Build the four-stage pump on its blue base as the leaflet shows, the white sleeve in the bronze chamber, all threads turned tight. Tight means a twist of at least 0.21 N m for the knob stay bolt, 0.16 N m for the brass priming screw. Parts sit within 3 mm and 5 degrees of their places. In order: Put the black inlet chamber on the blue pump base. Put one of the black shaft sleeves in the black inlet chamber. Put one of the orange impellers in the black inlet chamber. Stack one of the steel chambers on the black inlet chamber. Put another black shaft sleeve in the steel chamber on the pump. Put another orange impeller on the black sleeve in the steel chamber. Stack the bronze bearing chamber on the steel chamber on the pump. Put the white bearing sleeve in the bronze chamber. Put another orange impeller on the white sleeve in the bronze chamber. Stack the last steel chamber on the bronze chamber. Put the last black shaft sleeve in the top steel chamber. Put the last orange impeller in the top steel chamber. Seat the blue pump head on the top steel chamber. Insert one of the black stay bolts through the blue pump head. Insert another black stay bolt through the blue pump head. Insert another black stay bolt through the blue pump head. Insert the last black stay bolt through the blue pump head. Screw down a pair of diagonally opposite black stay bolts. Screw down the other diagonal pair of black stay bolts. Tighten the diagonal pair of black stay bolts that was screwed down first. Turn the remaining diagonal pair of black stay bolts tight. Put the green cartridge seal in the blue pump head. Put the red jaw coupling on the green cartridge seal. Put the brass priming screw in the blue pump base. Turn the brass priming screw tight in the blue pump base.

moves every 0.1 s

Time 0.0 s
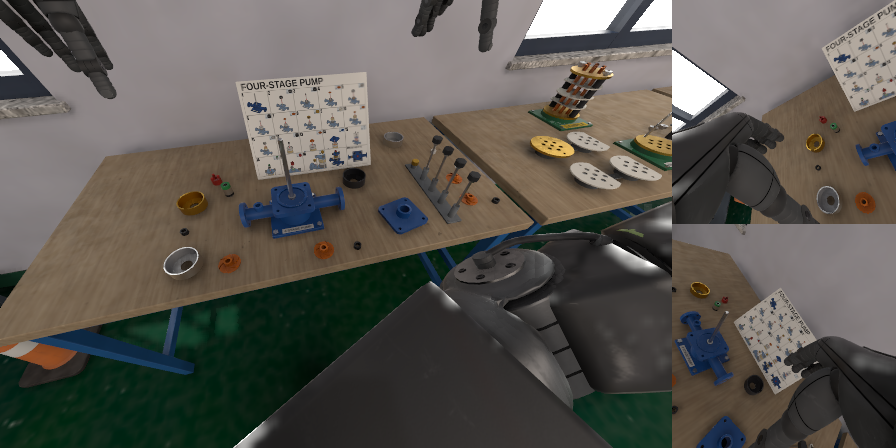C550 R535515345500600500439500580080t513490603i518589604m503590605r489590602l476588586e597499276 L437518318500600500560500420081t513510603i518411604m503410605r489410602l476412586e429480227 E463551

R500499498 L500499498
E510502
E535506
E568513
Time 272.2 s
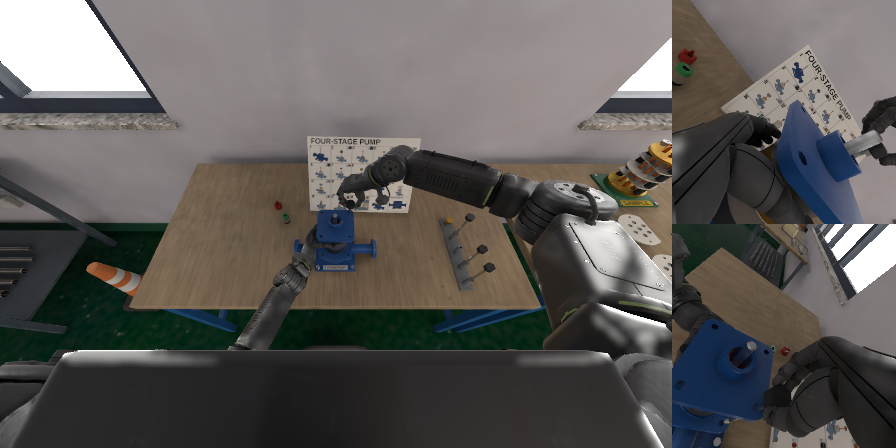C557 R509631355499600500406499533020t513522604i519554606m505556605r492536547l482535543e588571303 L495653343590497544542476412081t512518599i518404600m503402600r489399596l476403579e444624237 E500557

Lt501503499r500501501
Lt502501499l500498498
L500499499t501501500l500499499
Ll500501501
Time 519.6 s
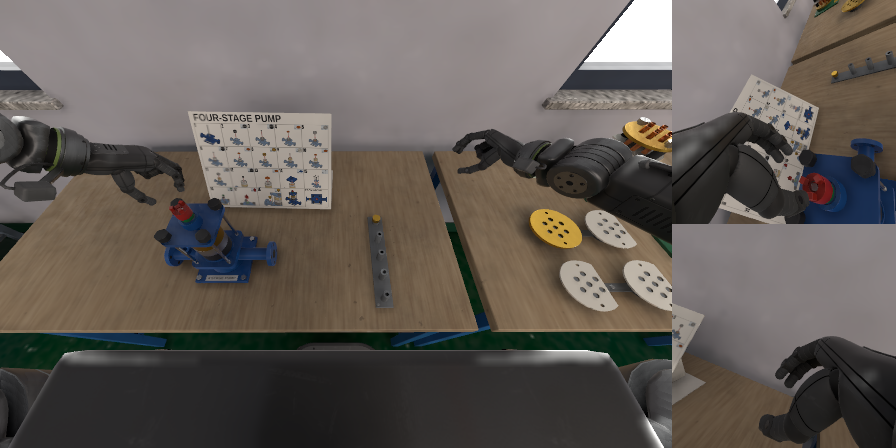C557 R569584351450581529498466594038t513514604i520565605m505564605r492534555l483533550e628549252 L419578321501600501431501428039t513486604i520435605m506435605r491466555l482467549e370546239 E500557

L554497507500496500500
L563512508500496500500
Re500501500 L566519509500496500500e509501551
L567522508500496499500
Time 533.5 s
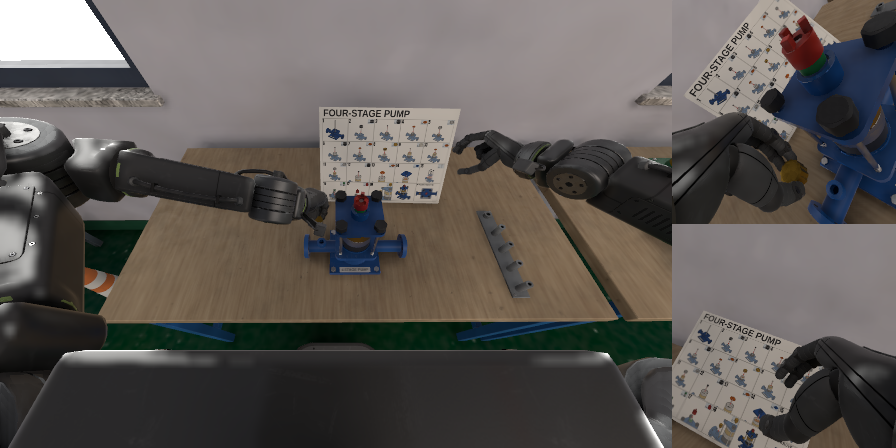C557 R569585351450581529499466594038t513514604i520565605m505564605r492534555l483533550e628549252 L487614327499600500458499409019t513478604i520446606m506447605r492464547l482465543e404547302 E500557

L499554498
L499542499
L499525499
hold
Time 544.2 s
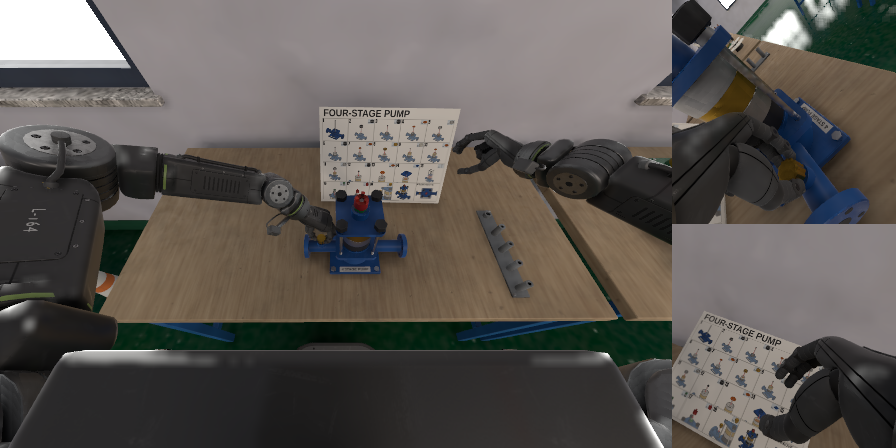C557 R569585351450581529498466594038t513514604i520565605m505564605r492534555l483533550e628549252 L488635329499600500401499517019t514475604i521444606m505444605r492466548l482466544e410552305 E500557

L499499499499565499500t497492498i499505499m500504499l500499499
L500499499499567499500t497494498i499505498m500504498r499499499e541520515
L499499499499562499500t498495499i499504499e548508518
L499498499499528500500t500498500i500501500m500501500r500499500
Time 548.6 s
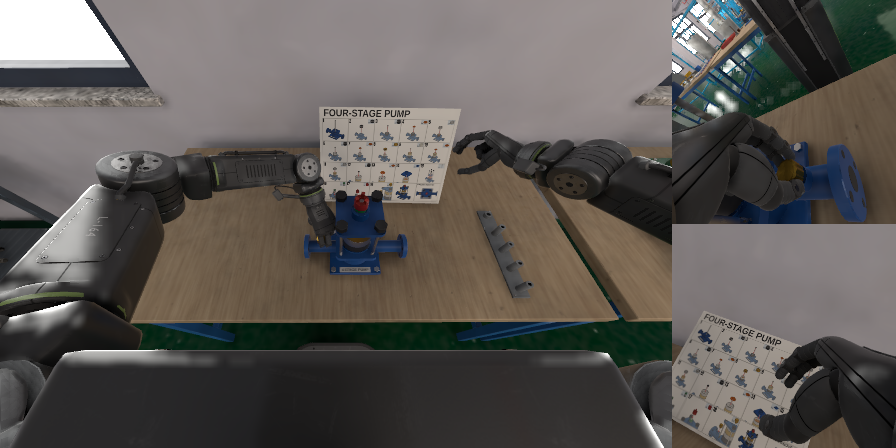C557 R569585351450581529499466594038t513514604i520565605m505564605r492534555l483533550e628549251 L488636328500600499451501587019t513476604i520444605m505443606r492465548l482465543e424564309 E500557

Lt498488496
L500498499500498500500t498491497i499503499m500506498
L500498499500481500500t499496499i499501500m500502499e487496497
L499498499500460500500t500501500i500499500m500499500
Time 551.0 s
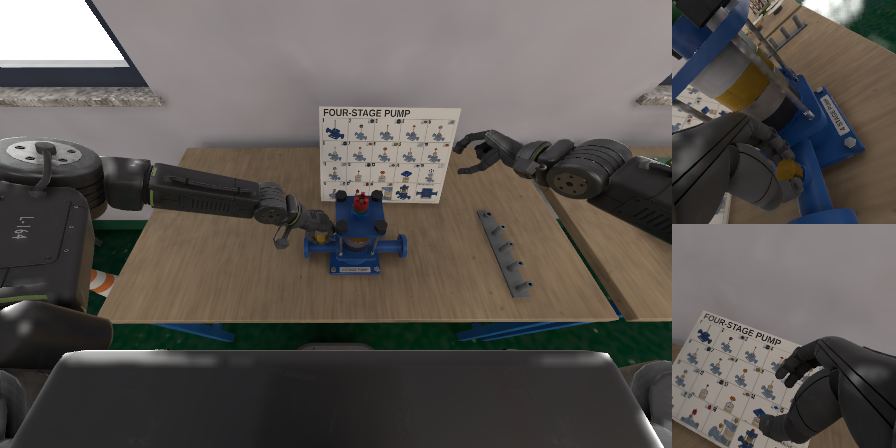C557 R568585351450581529499466594038t513514604i520565605m505564605r492534555l483533550e628549251 L487636327499600500402499480018t514474604i519444605m505443605r492466552l483467547e404554302 E500557

L499498502500549500500t502479492i499512496m500514495r500500498l500500498
L499498501499557499500t500482493i499511497m499511496r500500498l500500498
L499498500498563498500t498485495i499509498m499509497r500500498
L500498499499566498500t498487496i499507498m499508497r500500498l500500498e540517517
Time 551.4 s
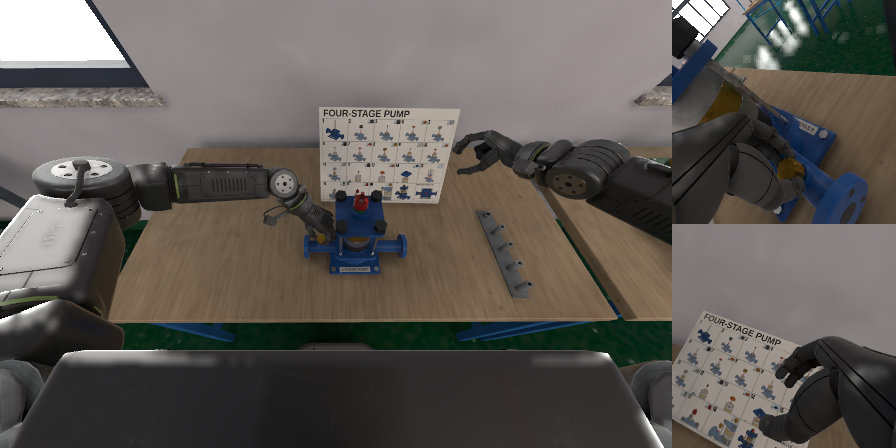C557 R568585351450581529499466594038t513514604i520565605m505564605r492534555l483533550e628549252 L488636328499600500410499543019t515475604i521444605m505443605r492466550l482466545e409562304 E500557

L500498499499567499500t498490497m500507497r499500498e550506521
L500498499499548499500t499494499i499504499m500504499r500500499e540497517
L500498499499508500500t500499500i500500501m500501500r500500501l500500501
L499498499500469501500t501500499i500499500m500499500e479492493
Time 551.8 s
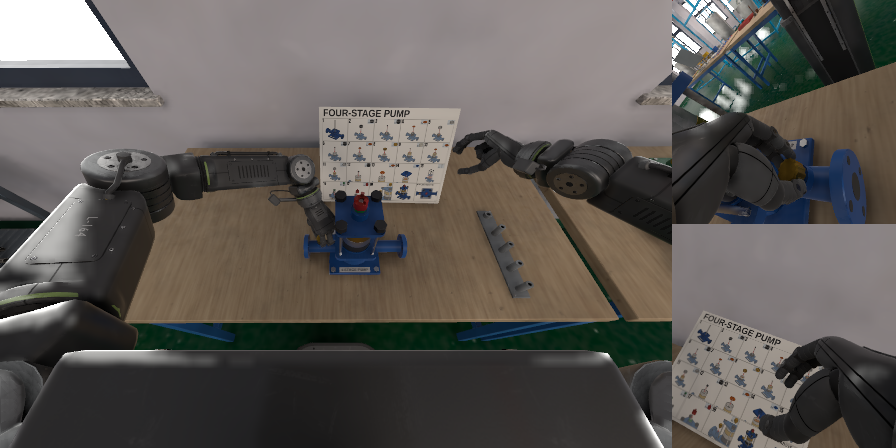C557 R568585351450581529499466594038t513514604i520565605m505564605r492534555l483533550e627549251 L488636328500600499435501576021t515477605i521443606m505444605r492466549l482467544e420563308 E500557

L498499498500445501500t500500499i500498500m500498500
L498499498500437500500t500501500i500497500m500497500e461481485
L498499499500437499500t500502500i500497500m500497500
L499499499501441499500t499505501i500496500m500495500r500500502l500500501
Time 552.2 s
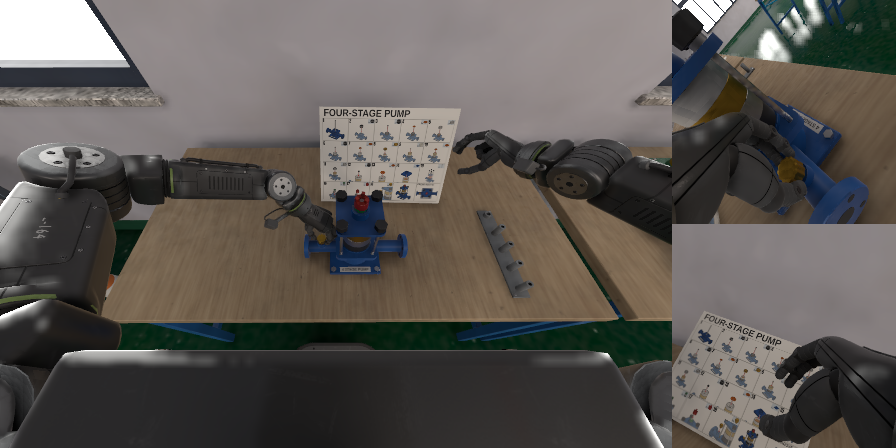C557 R569585351450581529499466594038t513514604i520565605m505564605r492534555l483533550e628549252 L488636329499600500401499516026t515478604i521440606m505440605r492466550l482467545e409557304 E500557

L500499498500451499500m500497500l500501503
L501498496500461498500t498504500m500499500e501472503
L501498495499469498500i499500500r500500502l500500503
L500498496499470498500
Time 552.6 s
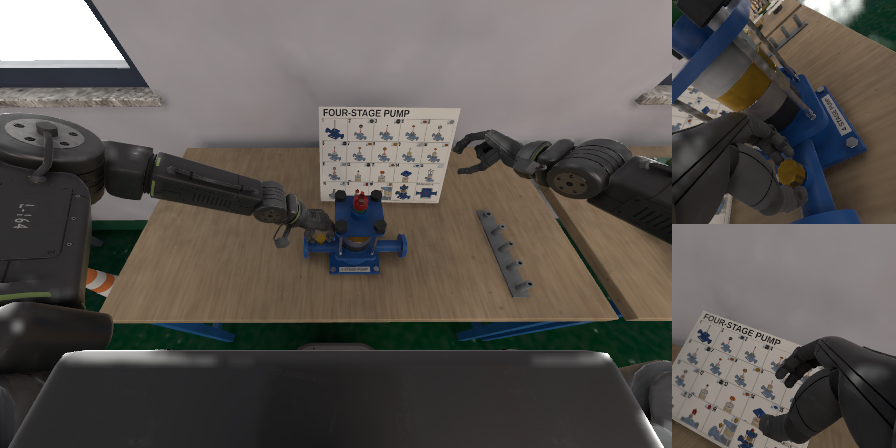C557 R568585351449581529499466594038t513514604i520565605m505564605r492534555l483533550e627549252 L488636327499600499404499471032t513483604i520438606m505438605r492466553l482467548e408548305 E500557

L499499498500463499500r500500502
L498499500501451500500i500502500m501501500r500500503l500500501
L499499502502440500500t500496500i500506500m501505500
L499498503502434500500m500505500e510553490
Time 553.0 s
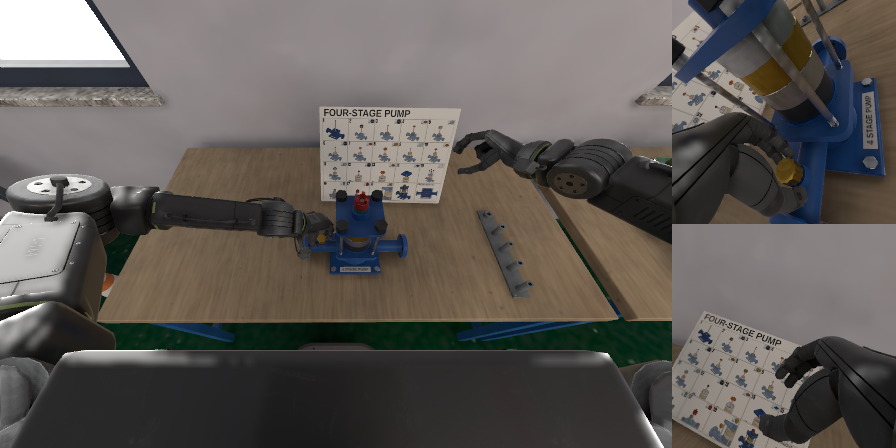C557 R569585351450581529498466594038t513514604i520565605m505564605r492534555l483533550e628549252 L488636327500600498434499425028t513481604i520441606m506440606r492466555l482467550e402565298 E500557

L499498502502459499500i500506500m500506500
L499499500502500499500t500497500i500501499m500500499
L498501499501538500500t500497500e492474503
L498501498500558500500m500498500
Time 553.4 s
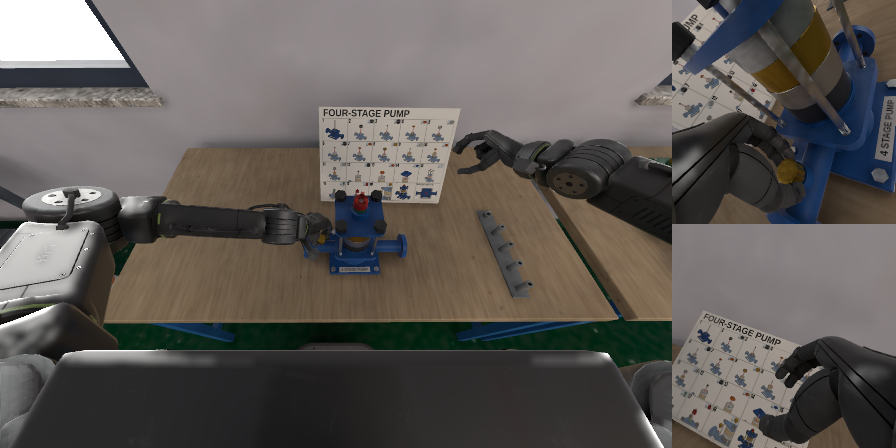C557 R568585351450581529499466594038t513514604i520565605m505564605r492534555l483533550e628549252 L488636328500600500434499425023t513478604i520443605m506441605r492466556l482467550e402570297 E500557

L498499499500558499500t500494499i499506499m500505499r500500499
L499497500500549498500t501482494i499513497m499513496r500500498l501500498
L499496501500539499500t503472487i498519494m499519492r500500497
L498497502501533500500t503472486e521466516
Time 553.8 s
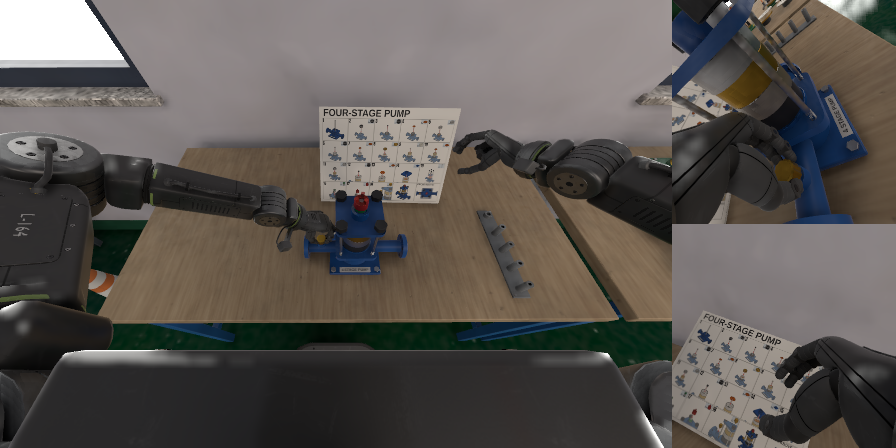C557 R568585351450581529499466594038t513514604i520565605m505564605r492534555l483533550e628549251 L488636327500600499404500473017t513474604i521447605m504443605r492466553l482467548e405552302 E500557

L498497503501534500500t503475490i498513496m500516494r500500498l500500498e510497506
L499497502501542500500t501479492m500514495r500500498
L499497501500552499500t498482494i497511497m500512496r500500498l500500498
L499497501499560498500t496486495i497510497m500510496r500500498l501499498e518535505
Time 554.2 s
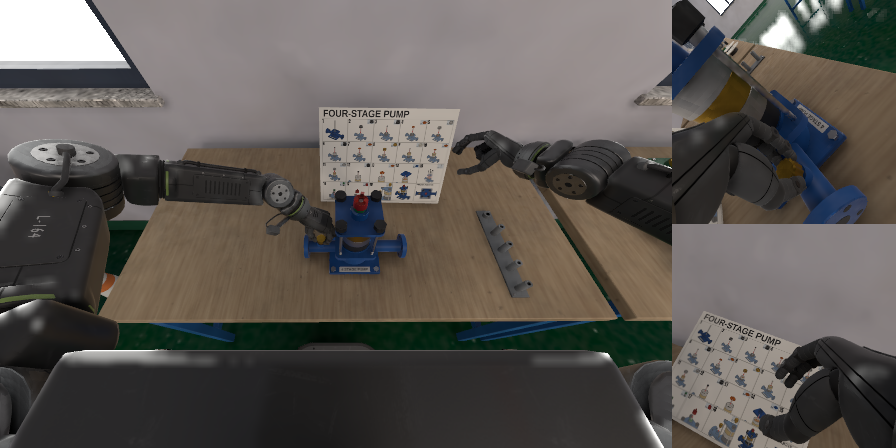C557 R568585351450581529498466594038t513514604i520565605m505564605r492534555l483533550e628549252 L487637328498600500402498521017t516474604i521445605m505444606r492466551l482467546e408556304 E500557

L499497500499564498500t495491497i498508498m500508497r499500498
L500497500499566499500t495495498i499506498m501506498r499500498l500499498e544515517
L500497500499562499500t495497499i499505499m501505498r500500498e550505519
L500497500499544500500i499504499r500499498
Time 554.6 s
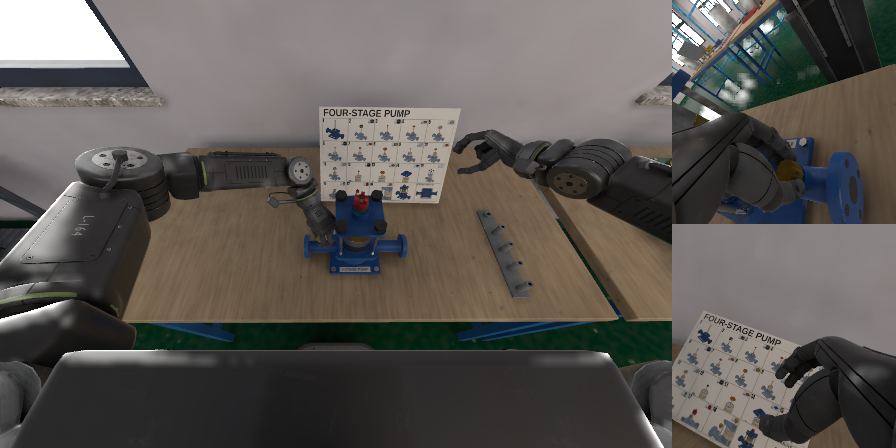C557 R568585351450581529499466594038t513514604i520565605m505564605r492534555l483533550e628549252 L488636328500600500441500581019t514477604i520446605m506443606r492466549l482466544e420562309 E500557

L500497500t497493498l500499499
Lt498492498i499504499
L500497500500502500500t498491498i499505499r500499499
Lt498491497m499506498
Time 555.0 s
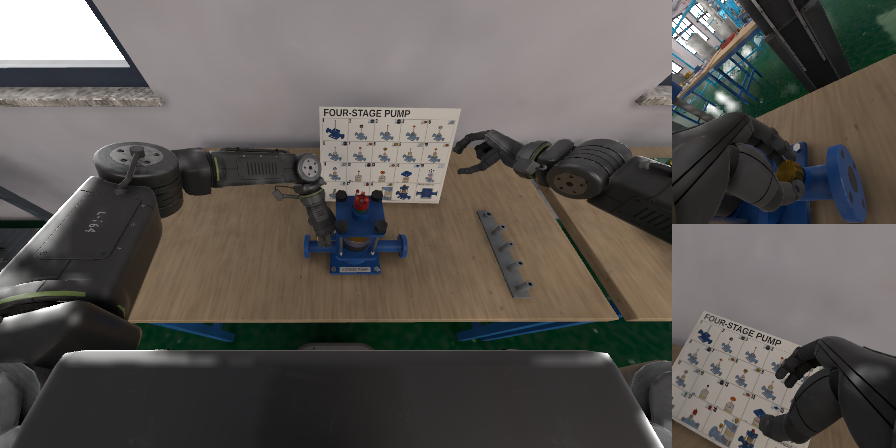C557 R569585351450581529498466594038t513514604i520565605m505564605r492534555l483533550e628549251 L488636328500600499451501587019t514476604i520445606m506443606r492465548l482465543e425561310 E500557

hold
Lt498493498
L500498499500487500500t499497499i500502499m500503499
L500498499501466500500t500500501i500499500m501500500e475496493
L499498499501447500500t500501500m501499500
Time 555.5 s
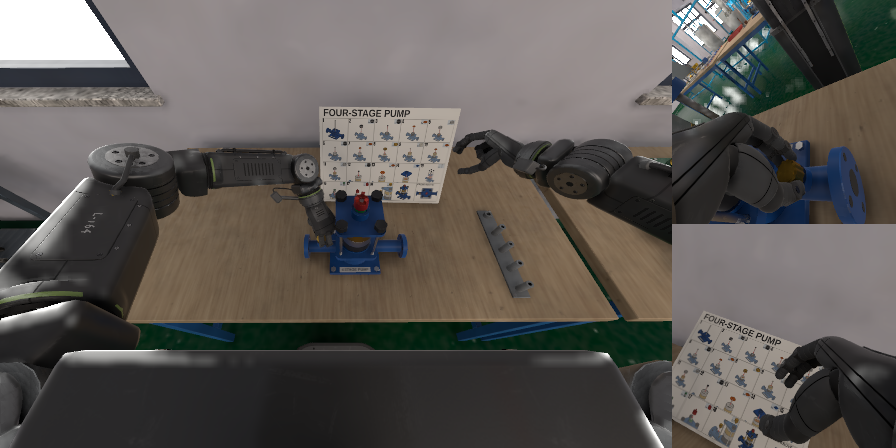C557 R569585351450581529499466594038t513514604i520565605m505564605r492534555l483533550e628549251 L488636328500600499440500580021t514478604i521445606m505443606r492465547l482465543e422561309 E500557

L498498500500437500500t500501500i500498500m500498500
L498499499500435499500t500502500i500498500m500497500e462482485
L499499499500436499500t500503500i500497500m500496500
Re501500502 L500499498500444499500t500504500i499494500m500496500r500502502l500500502e497452502
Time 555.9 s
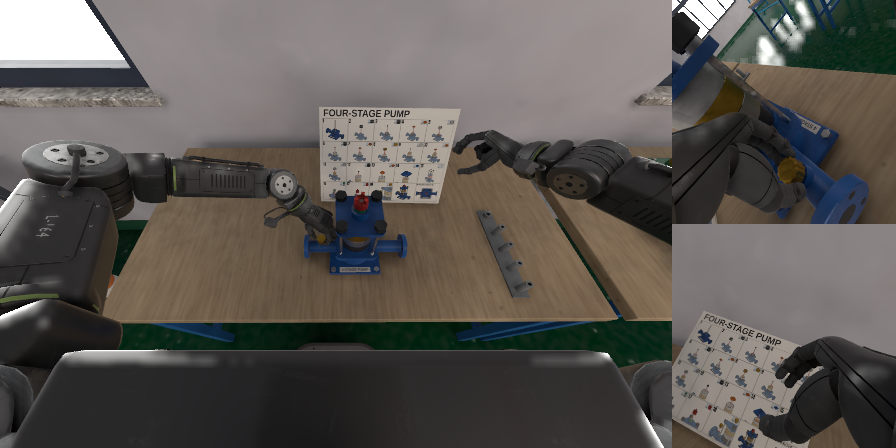C557 R569585351450581529498466594038t513514604i520565605m505564605r492534555l483533550e628549252 L488636328498600500402498521026t513480604i521441606m506440606r492465547l482465543e410555305 E500557

L501498497500459498500i499495499m500498499r500501505l500500503
L501498497500473498500i499497499l500501503e535445514
L503499491497484498500t499501500i500500499r500500503l501502504e520472508
L501498494498486499500i500501500r500500502l500501502e483518493
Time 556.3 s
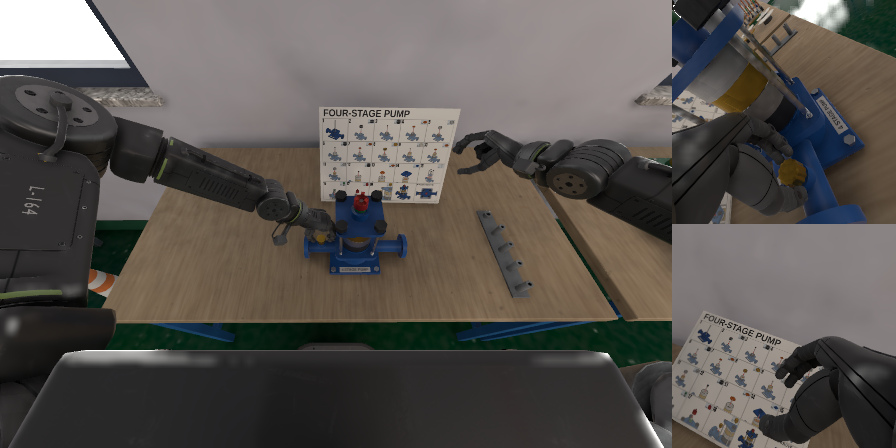C557 R568585351450581529499466594038t513514604i520565605m505564605r492534555l483533550e628549252 L488636328500600500402500482032t513482604i520437605m506438605r492466552l482466547e416539308 E500557

L498499498499485500500r500500502e460544482
L494499503502482500500l500500501
L494499504502482500500r500500502
L498499502502483500500l500500501e482534485
